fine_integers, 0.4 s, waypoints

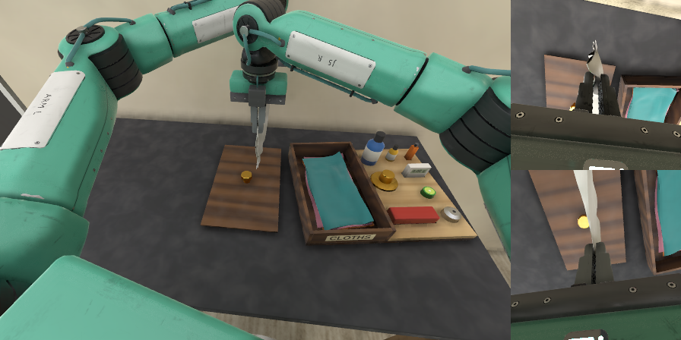R 551 177 201, 0 1 -100, 24 -97 -1, 2. L 740 221 199, 1 0 -100, 23 -97 0, 8. Base. Head 20 46. Camera 132 30 517, 65 24 -72, 34 -94 0
55139,17662,20104,-31095,-3835,37,247,73967,22140,19944,-31179,-3658,-187,797,0,0,0,3502,8000

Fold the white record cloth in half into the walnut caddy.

52779,12966,20189,-31022,-4047,48,0,71431,18133,19998,-31162,-3898,-113,548,-2,17,1,3500,8000
